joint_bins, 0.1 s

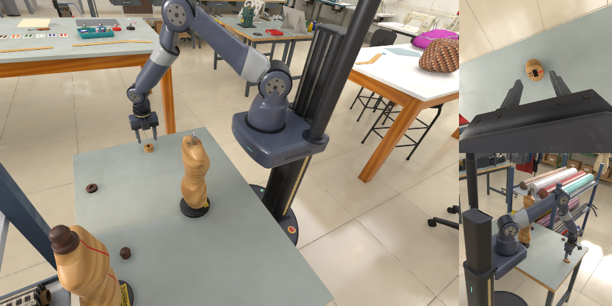R joints 32 66 76 0 37 -121, 482 -268 798, 0 0 -100, -100 2 0, 58. Torso joints 580. Base. Camera 576 607 1448, -40 -65 -65, -89 45 9

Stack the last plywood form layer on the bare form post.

128 133 126 128 126 128 134 128 128 128 128
